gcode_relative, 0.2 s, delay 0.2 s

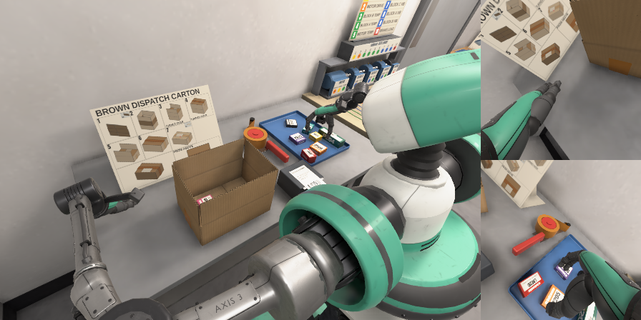R 477 -304 124, -9 6 -99, 96 25 -8, 72, tips 15 3 124, 24 90 125, 7 90 125, -10 41 66, -22 39 59. L 461 498 83, -21 10 -97, -90 37 23, 30, tips 55 -104 74, 27 -144 97, 5 -153 102, -17 -145 97, -39 -123 85. Base. Camera -10 469 692, 59 -46 -66, -56 -82 7

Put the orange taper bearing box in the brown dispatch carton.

T1 G91 G1 X-0.2 Y-5.3 Z-11.3 A0.0 B0.2 C-0.6 S72.4
